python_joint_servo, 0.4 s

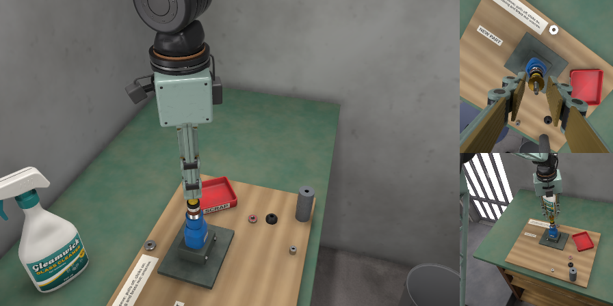R joints 1 31 98 0 50 -30, 795 -18 249, 0 0 -100, 47 -88 0, 36. Torso joints 148. Camera 555 454 727, 25 -74 -62, -95 -32 0
arm.servo_j([0.024, 0.539, 1.718, -0.001, 0.880, -0.515])
arm.gripper.move(0.036)
torso.move(0.148)

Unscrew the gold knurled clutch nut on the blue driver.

arm.servo_j([0.023, 0.540, 1.717, -0.004, 0.882, 0.150])
